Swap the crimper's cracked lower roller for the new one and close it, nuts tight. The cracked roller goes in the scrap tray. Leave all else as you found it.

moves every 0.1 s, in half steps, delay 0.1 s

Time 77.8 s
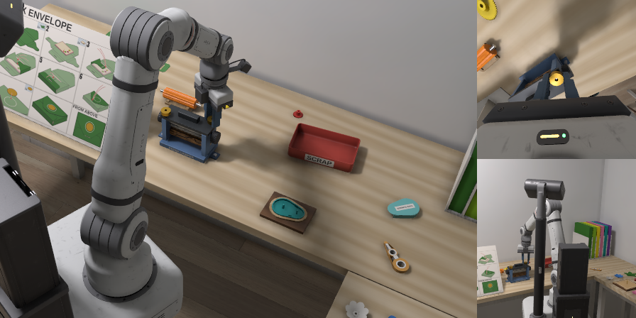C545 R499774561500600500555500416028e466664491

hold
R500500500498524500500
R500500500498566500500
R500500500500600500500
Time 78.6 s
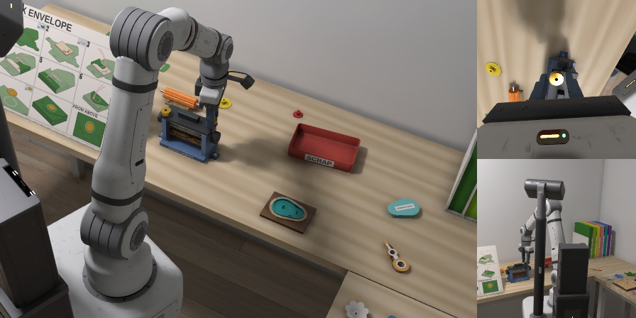C545 R499774561500600500468500405035e465664491

R500500500500612500500
R500500500500612500500
R500500500500612502500
R500500500500612502500
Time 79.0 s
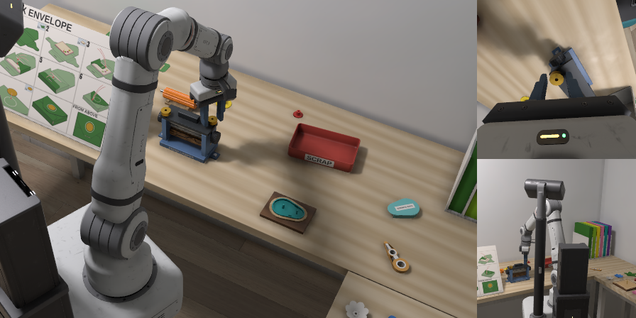C545 R499774561501600500410501457035e465664491

R500500500498612500500
R500500500498612500500
R500498500500612500500
R500498498500612500500
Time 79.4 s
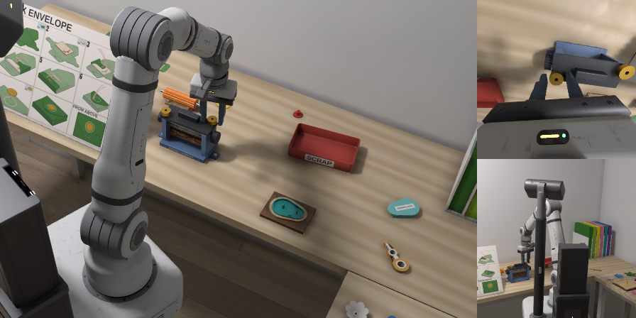C545 R499774561500600500406500534035e466664492

R500500498500612500500
R500500500500612500500
R500500500500612500500
R500500500500612500500
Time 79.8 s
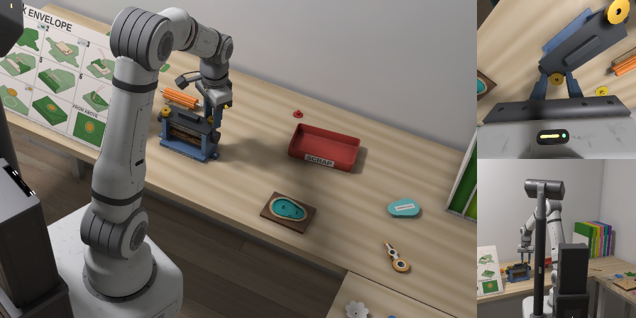C545 R499774561500600500459500591035e465664491

R500500500500612500500
R500500500500612500500
R500498500500612500500
R500498500500612500500
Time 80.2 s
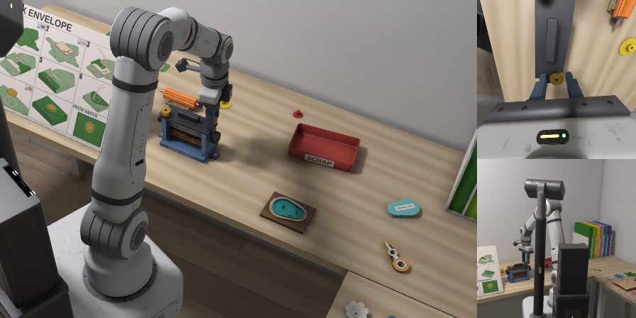C545 R499774561500600500537500593035e466664492

R500500500500612500500
R500500500500612500500
R500500500500612500500
R500500500502588500500
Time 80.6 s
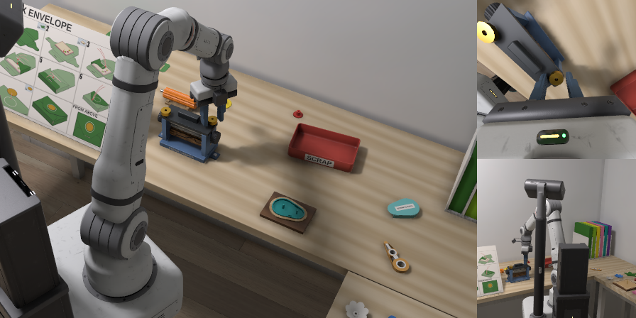C545 R499774561500600500592500538035e466664492

R500500500502546500500
R500498500500514500500
hold
R500500500
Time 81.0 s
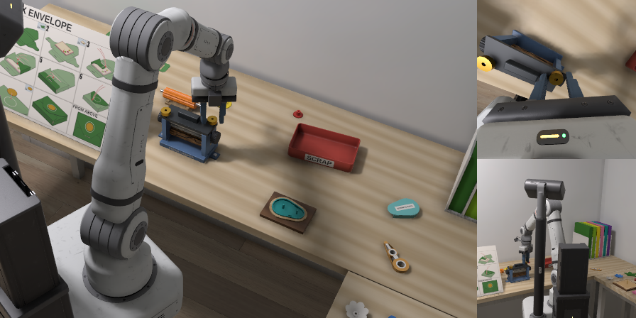C545 R499774561500600500600500508035e466664491

R498500498500498500478
hold
R500500500500500500500
hold
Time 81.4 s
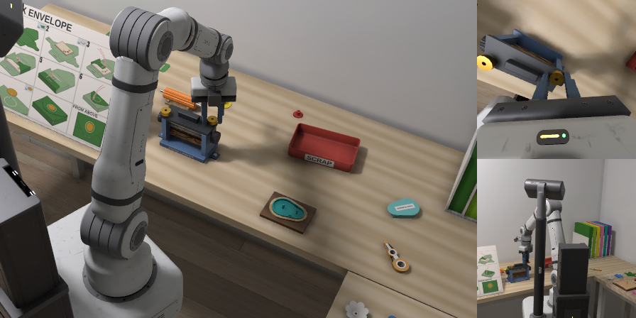C545 R499774561500600500600500509027e465664491

hold
hold
R500500500500476500500
R500500500500434500500
R500500500500402500500
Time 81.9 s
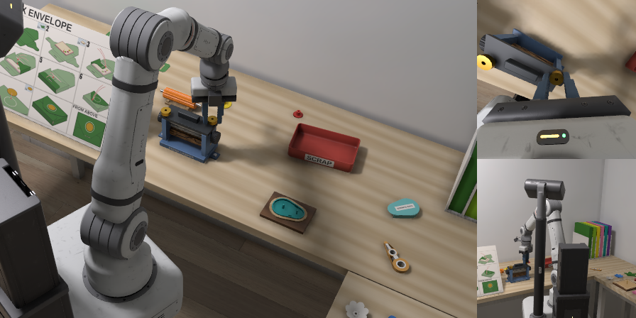C545 R499774561500600500599500514026e465664491

R500500500500390500500
R500500500500388500500
R500500500500388500500
R500500500500388500500
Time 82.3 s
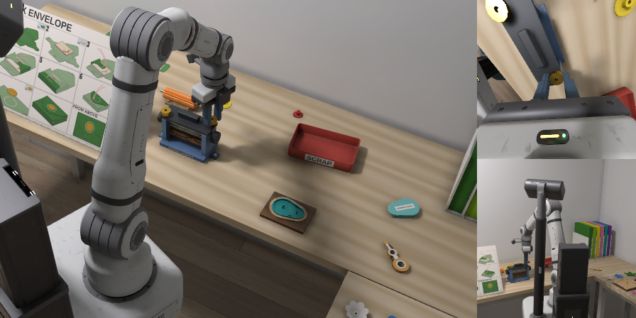C545 R499774561500600500564500577026e466664491

R500500500500388500500
R500500500500388500500
R500500500502388500500
R500500500502386500500
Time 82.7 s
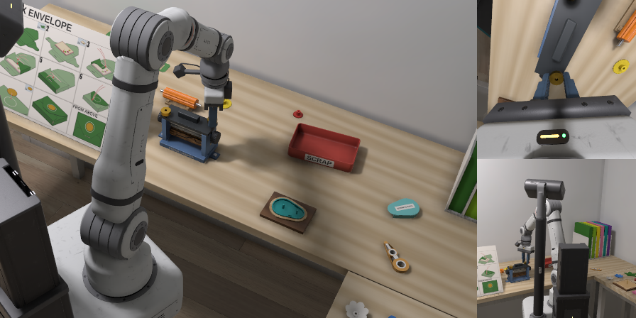C545 R499774561500600500489500599026e466664492

R500500498500386500500
R500500498500388500500
R500500498500388500500
R500500498500388500500
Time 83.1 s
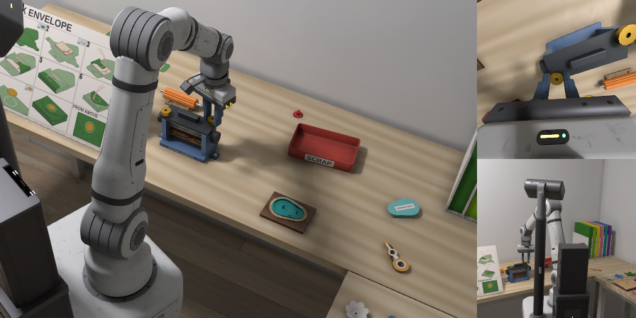C545 R499774561500600500421500561026e465664491

R500500498500388500500
R500500498500388500500
R500502498500388500500
R500502498500388500500
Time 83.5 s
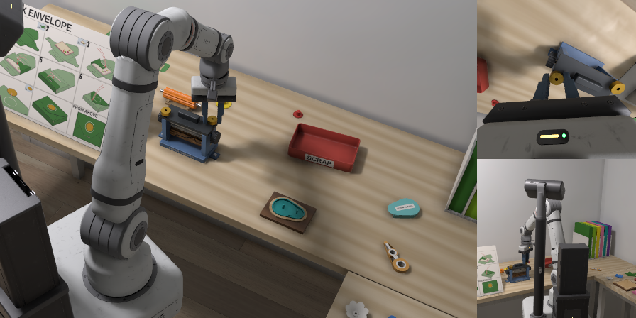C545 R499774561500600500401500486026e465664491

R500502498500388500500
R500502498500388500500
R502502498500388500500
R502502498502388500500
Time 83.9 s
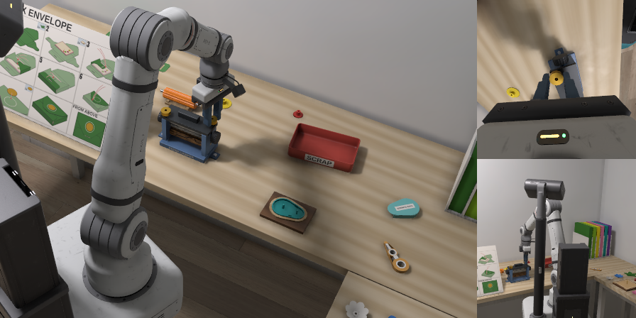C545 R499774561500600500441500419026e465664491

R502502500502388500500
R502502500500388500500
R502502500500386500500
R502502500500410500500
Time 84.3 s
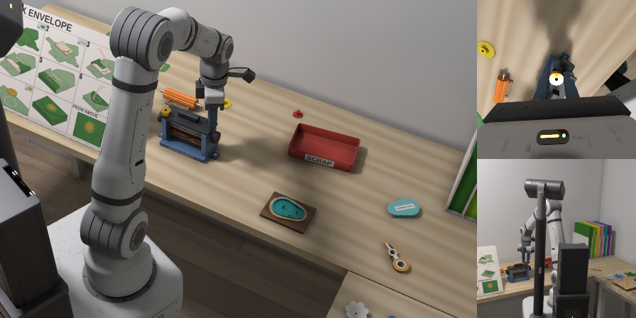C545 R499774561500600500517500401026e466664491

R502502500500454500500
hold
hold
R500500500500500500500
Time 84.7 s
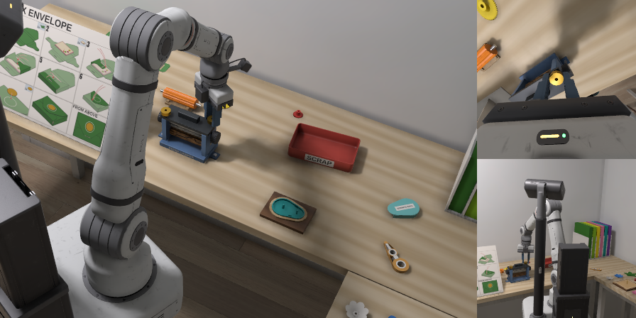C545 R499774561500600500555500416026e466664491

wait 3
R500500500500500500510
R500500500500500500509
hold
hold
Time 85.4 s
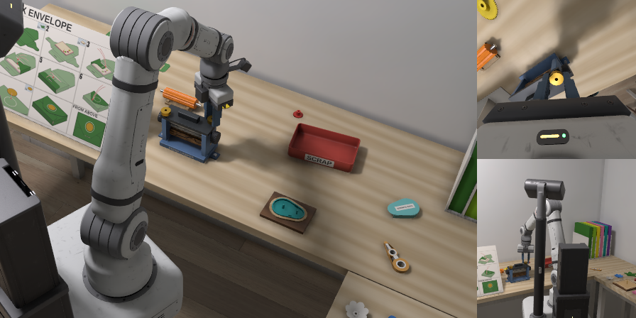C545 R499774561500600500555500416030e466664491

R500500500500504500500
R502500500500538500500
R502500500500580500500
R500500500500604500500
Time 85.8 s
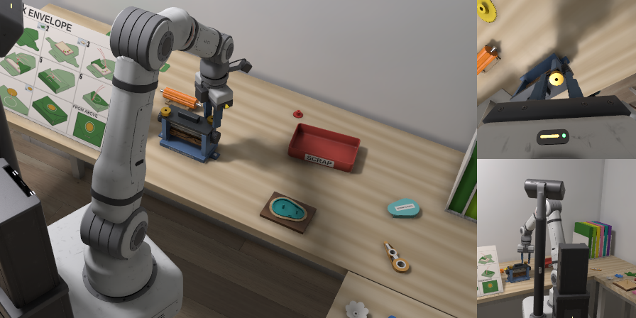C545 R499774561500600500546500411035e466664491

R500500500500610500500
R500500500500612500500
R500500500500612500500
R500500498500612500500
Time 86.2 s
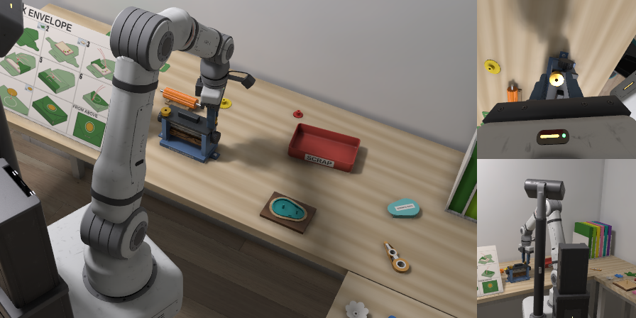C545 R499774561500600500472500404035e466664491

R500500498498612500500
R500500500498612500500
R500500502500612500500
R500500500500612500500
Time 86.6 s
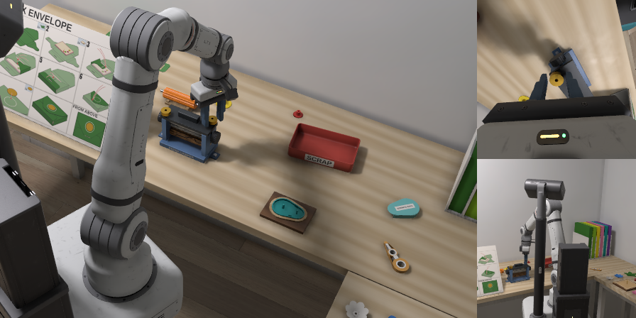C545 R499774561500600500412500453035e466664491

R500498498500612500500
R500500500500612500500
R500500500500612500500
R500500500500612502500
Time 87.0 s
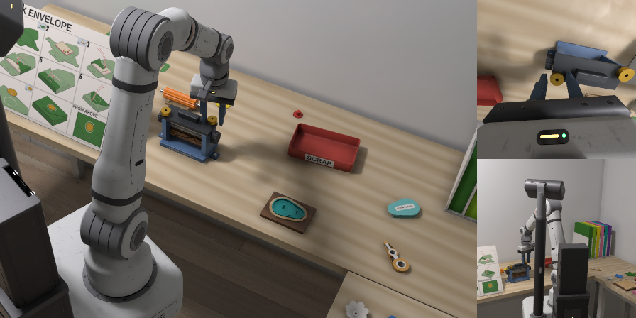C545 R499774561501600500405501531035e465664491

R500500500500612502500
R500500500500612500500
R500500500500612500500
R498498500500612500500
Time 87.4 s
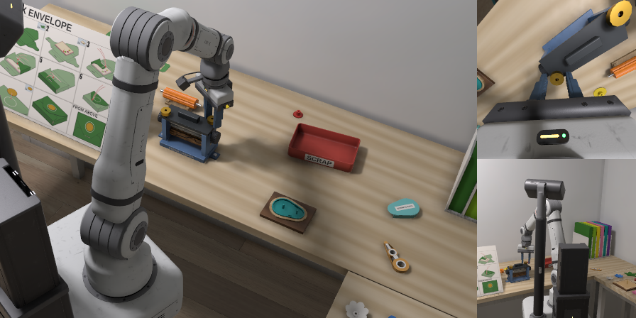C545 R499774561500600500456500590035e466664491

R500498500500612500500
R500500500500612500500
R500500500500612502500
R500500498500612502500
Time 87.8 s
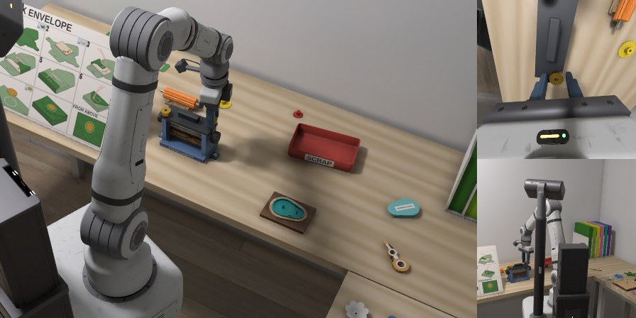C545 R499774561501600500533500594035e465664491

R500500500500612500500
R500500500500612500500
R500500500500610500500
R500500498500576500500
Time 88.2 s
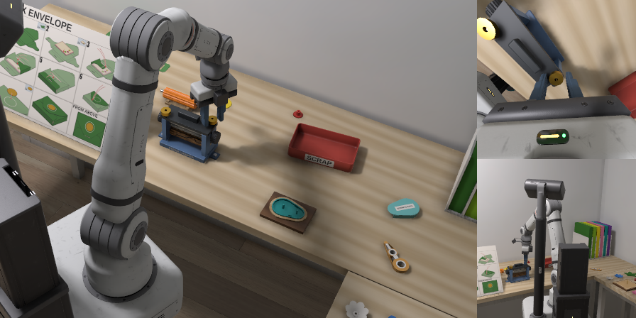C545 R499774561500600500591500542035e466664491

R500500500500534500500
hold
hold
hold
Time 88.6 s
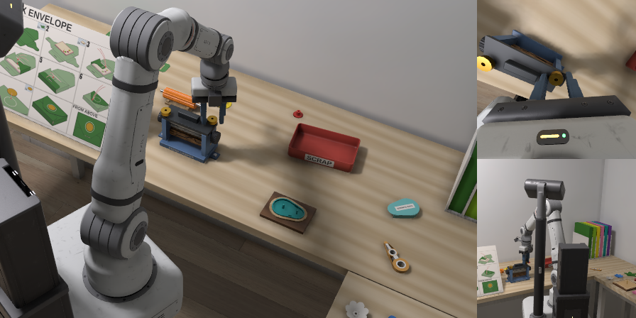C545 R499774561500600500600500508035e466664491

hold
hold
R498500500
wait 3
R500500500500500500478
hold
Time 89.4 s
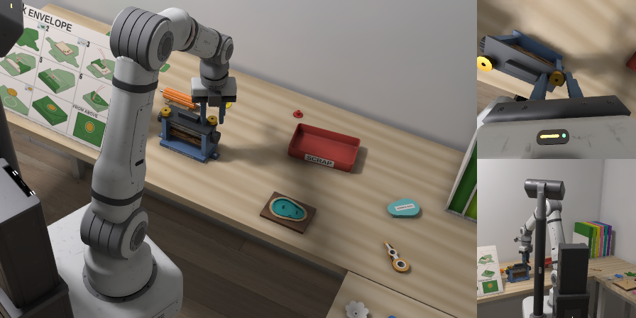C545 R499774561500600500600500509035e466664491

hold
hold
hold
hold
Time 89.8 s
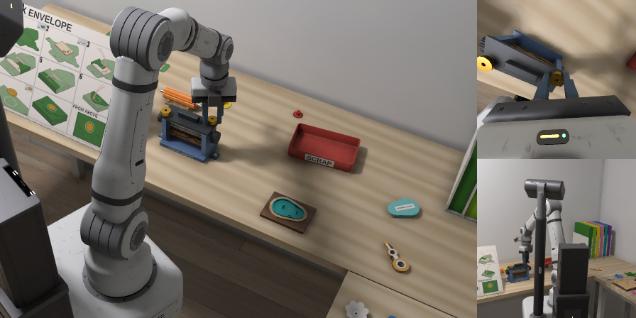C545 R499774561500600500600500509024e466664491

R500500500500484500500
R500500500500442500500
R500500500500406500500
R500500500500390500500
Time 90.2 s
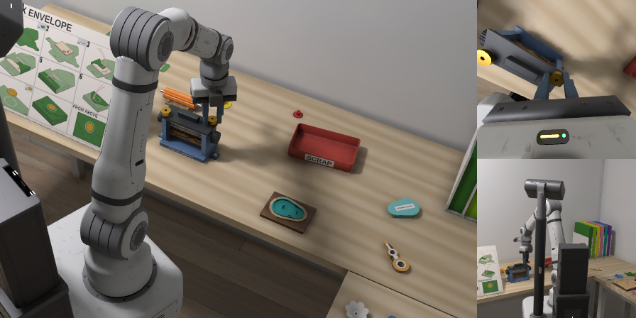C545 R499774561500600500597500525024e466664491

R500500500500388500500
R500500500500388500500
R500498500500388500500
R500498500500388500500
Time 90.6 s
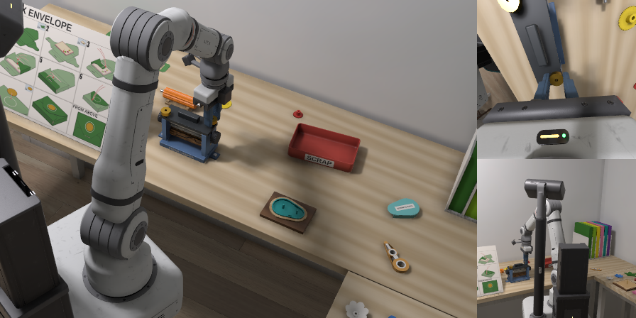C545 R499774561500600500550500586024e466664492

R500498500502388500500
R500498500502388500500
R500498500502388500500
R500498500502388500500
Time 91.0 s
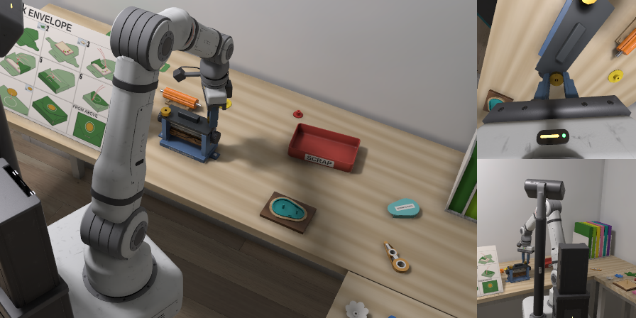C545 R499774561500600500473500596024e466664492

R500498500502388500500
R500498500502388500500
R500498500502388500500
R500498500502388500500
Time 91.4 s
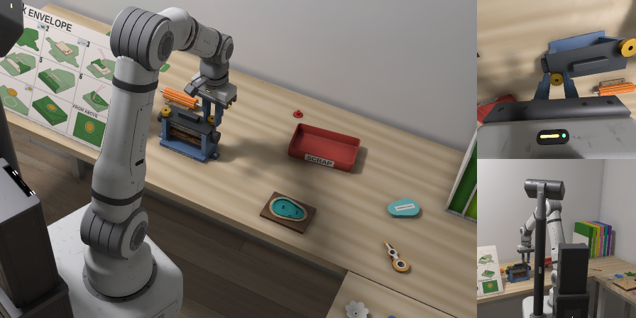C545 R499774561500600500412500548024e466664492

R500498500502388500500
R500498500500388500500
R500498500500388500500
R500498500502388500500
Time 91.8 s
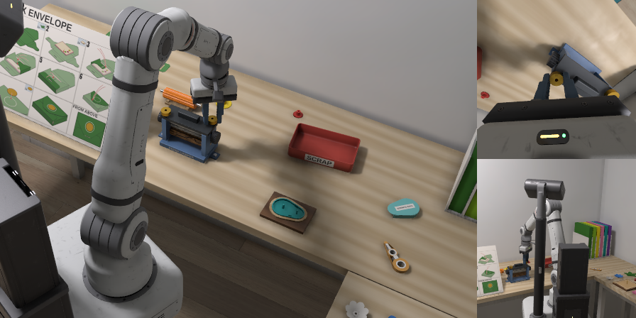C545 R499774561500600500404500471024e466664492

R500498500500388500500
R500498500500386500500
R500498500502386500500
R500498500500388500500
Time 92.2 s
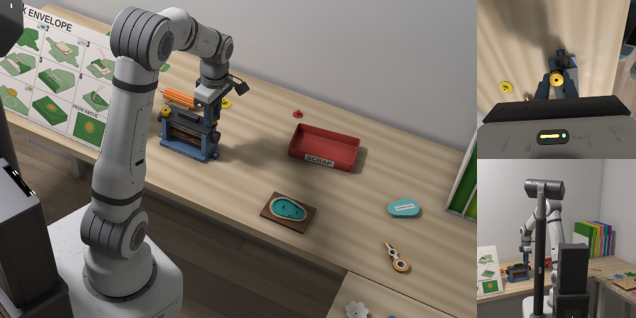C545 R499774561500600500455500411024e466664491

R500498500500388500500
R500498500502388500500
R500498500500404500500
R500498500500446500500
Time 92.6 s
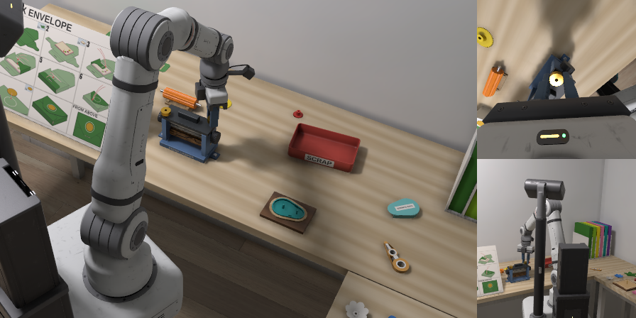C545 R499774561500600500533500405024e466664491

R500498500502482500500
hold
hold
R500498500500500500511
